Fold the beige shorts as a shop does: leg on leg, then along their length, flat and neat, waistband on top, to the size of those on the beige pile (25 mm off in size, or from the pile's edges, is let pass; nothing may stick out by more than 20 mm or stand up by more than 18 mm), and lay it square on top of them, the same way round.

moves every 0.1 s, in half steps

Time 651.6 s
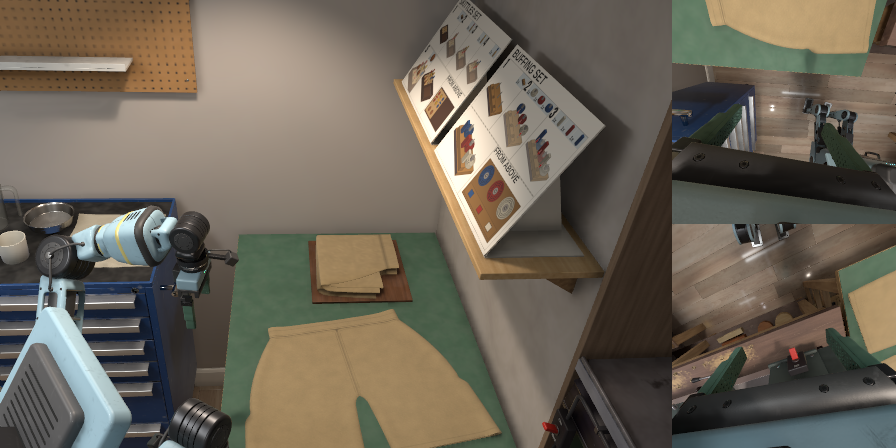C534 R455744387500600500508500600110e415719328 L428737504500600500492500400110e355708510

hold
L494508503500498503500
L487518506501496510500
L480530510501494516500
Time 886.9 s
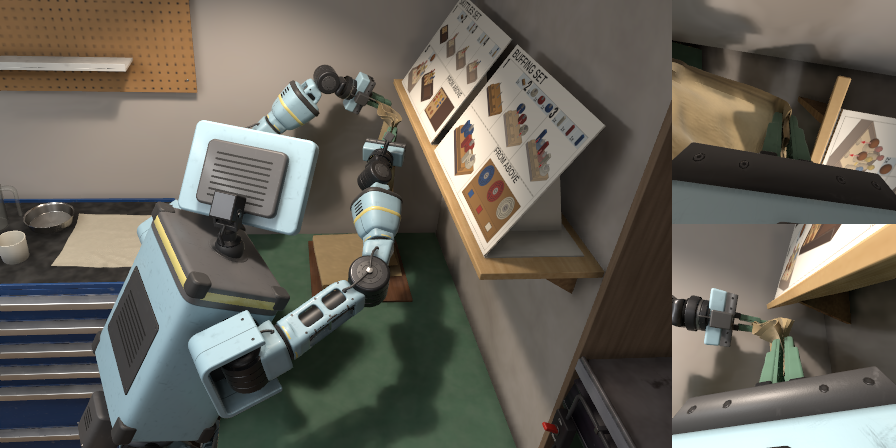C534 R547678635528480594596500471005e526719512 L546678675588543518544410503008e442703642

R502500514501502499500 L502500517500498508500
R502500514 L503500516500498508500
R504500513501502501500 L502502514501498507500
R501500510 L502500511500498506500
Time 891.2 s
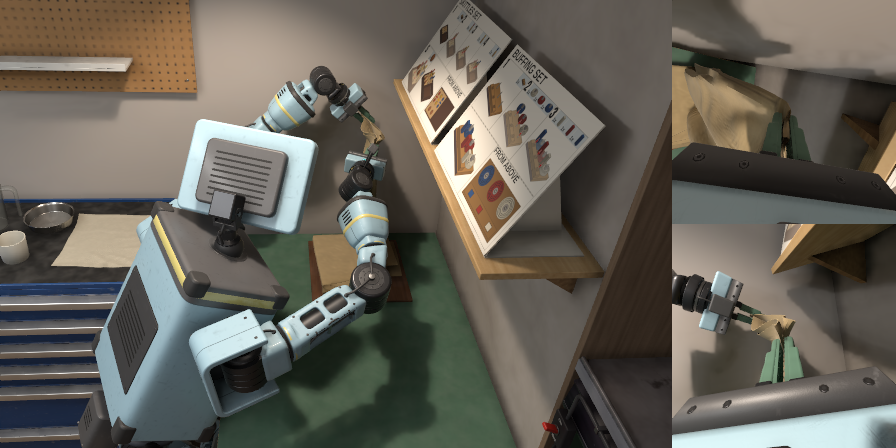C534 R535694638529493596595511472005e527725513 L533695677571568518569427505008e439704645

R473520497498498515500 L472522499499500511500
R470522497496498514500 L472524499499500511500
R470524497498500515500 L470526497498500513500
R470526497498500515500 L470528497498500513500
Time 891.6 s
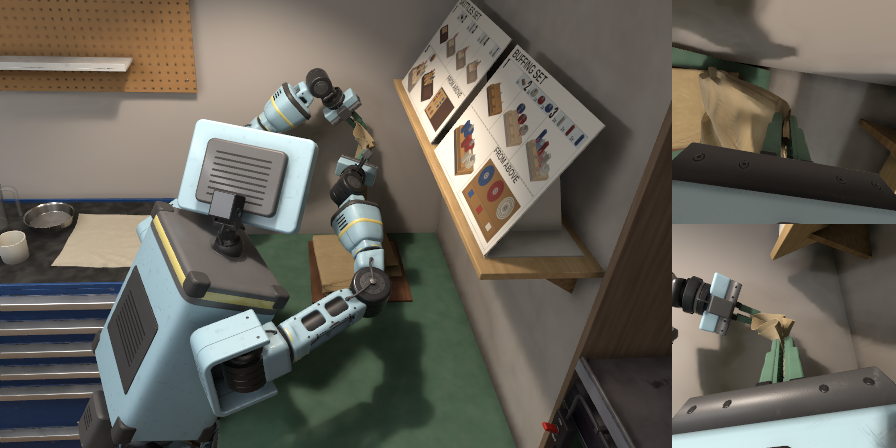C534 R528699637528498596594521473005e527729514 L527700677564575517575434506008e435706648

R469528498498498515500e500512503 L472528499499500511500e477506510
R470528497498498515500 L470528500499500511500
R470528497496498514500 L470528497499500511500
R470526497496498517500 L470528497498500513500
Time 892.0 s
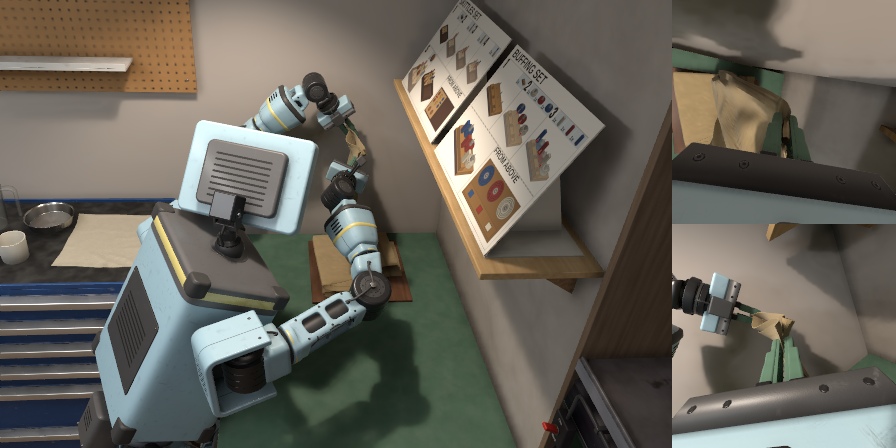C534 R522705637527503596592530474005e527732514 L520706676558580517580441506008e430708651

R472530499496500517500 L470530497498500513500
R473528497498500515500 L472528499499500511500
R473526497496498514500 L473528497499500511500
R473526497496498514500 L473526497498500513500
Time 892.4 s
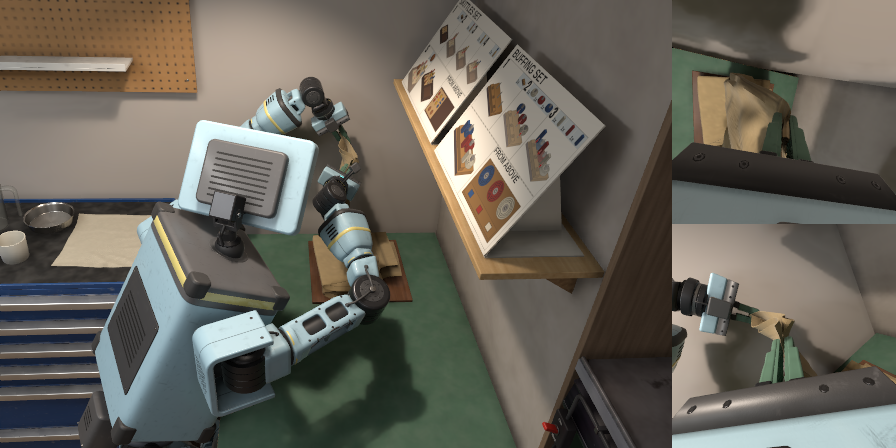C534 R516712636525508596588540473005e527736516 L514713676551585516585448506008e427711653

R473524497498500515500 L473526497499500511500
R475524499498502515500 L475526499500500508500
R475524499498500515500 L475524499500500508500
R476524497498500515500e495510507 L475522499498500510500
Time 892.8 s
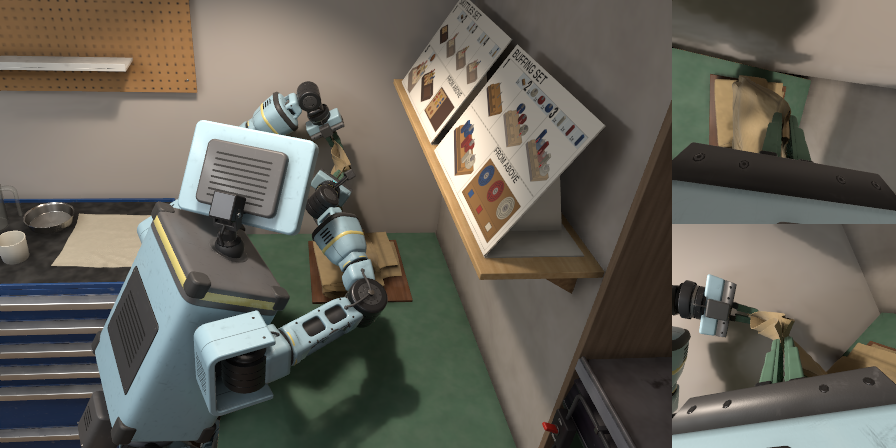C534 R511716636525512596583549473005e525741518 L509717676545588516588453506008e423713655

R478522496496502517500 L477524499498498510500
R479520498496502514500 L479524498500500508500
R479520498496500514500 L477522499500500508500
R479520498498500515500 L477520499500500508500e481500503
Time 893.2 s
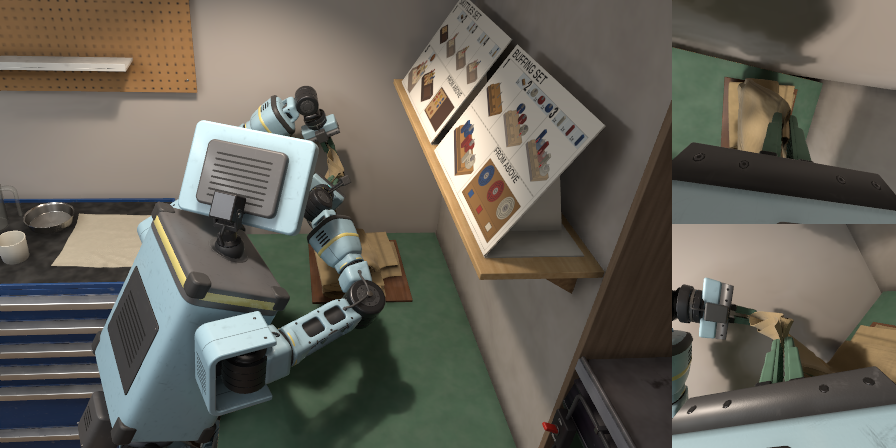C534 R506722635524518596576558471005e524743519 L504723675538591515591460507008e420715656

R479520498496502514500 L482520498500500508500e484504503
R482520498498502513500 L482518498500500506500e488506505
R482520498498500513500 L480520499498500507500
R482518498498500513500 L480518499500500508500
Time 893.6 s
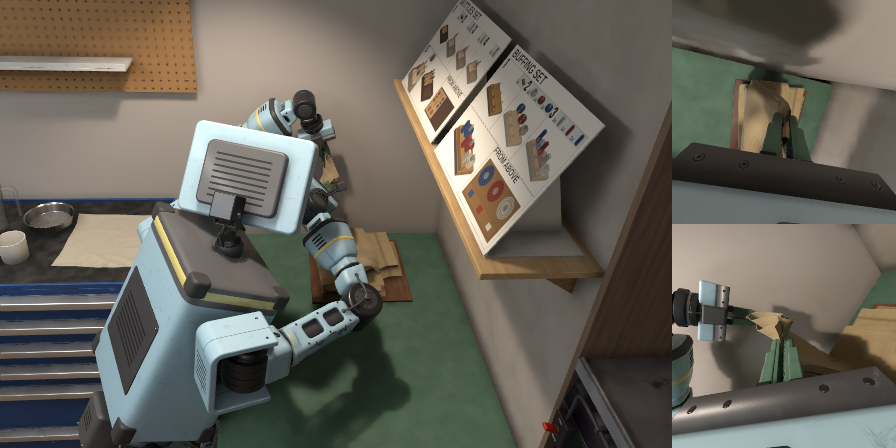C534 R502726635522521595570564469005e523747520 L500727675533593514594465507008e417716657

R482514498498500513500 L483516499501500507500
R485516498497500511500 L485516498500500506500
R486516499498500510500e497504503 L486516499500500506500
R486514499498502510500e500496500 L486516499500500506500
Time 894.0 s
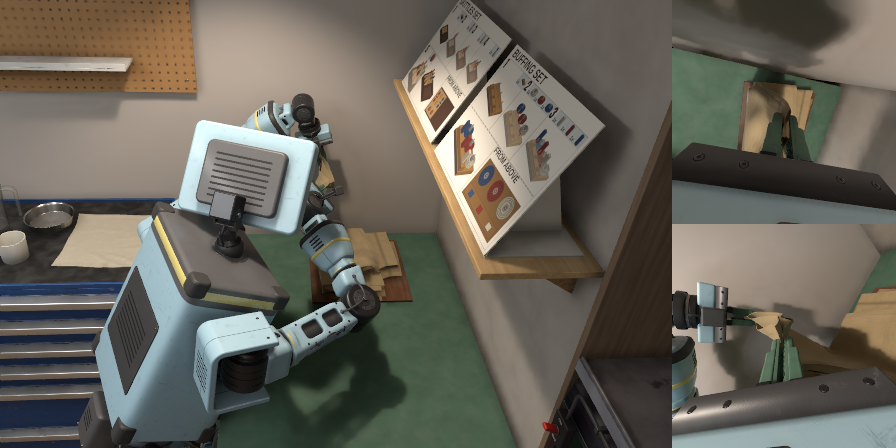C534 R499729635521524595565569468005e521749521 L497730675530594515595469507008e415718658

R487514498498502510500e503492497 L486514499500498506500
R487514498498500510500e503496497 L487514498500498506500
R489512499497500508500 L489512499498500504500
R490510498498500507500 L492510500498500504500
